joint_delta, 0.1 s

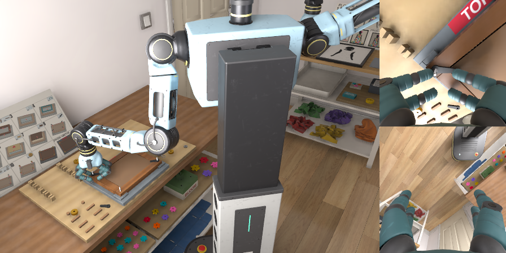R joints 19 115 -13 126 -66 83 118, 341 -370 425, 0 0 -100, 0 100 0, 112, tips 19 -66 131, 19 66 131, -19 66 131, -19 -66 131. L joints -23 1 63 99 21 -89 31, 114 534 48, 0 0 -100, 4 -100 0, 28, tips 19 22 108, 19 -22 108, -19 -17 107, -19 16 107. Torso joints 830. Base. Camera -881 272 904, 83 -10 -55, -14 -99 -4

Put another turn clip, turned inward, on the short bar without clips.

Rt500500500i500500500m500500500r500500500 L500500500500500500500505t500503501i500498501m500495500r500505500 B500500500
